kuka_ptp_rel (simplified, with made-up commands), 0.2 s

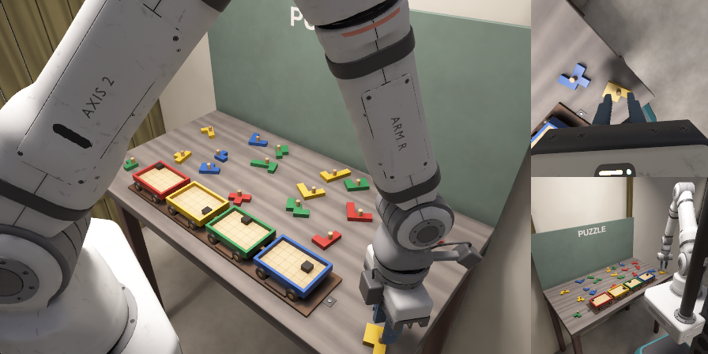R joints 26 35 124 0 22 -1, 444 -189 54, -1 0 -100, -42 -91 0, 25. Torso joints 434. Base. Camera 115 -399 589, 43 69 -58, 84 -55 -3

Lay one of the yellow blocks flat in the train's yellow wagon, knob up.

PTP_REL {A1 0.01, A2 0.20, A3 0.10, A4 0.24, A5 -0.43, A6 -0.07}
